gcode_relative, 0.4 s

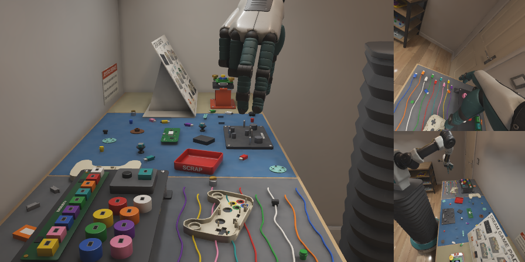R 485 -335 260, 3 -4 -100, 100 1 3, 96, tips 15 -12 123, 24 105 124, 6 106 125, -10 40 67, -21 39 60. Base. Camera 989 -247 372, -90 -32 -31, -33 94 0

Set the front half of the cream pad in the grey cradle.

G91 G1 X0.0 Y-36.1 Z14.4 A-4.0 B-1.2 C2.2 S96.0
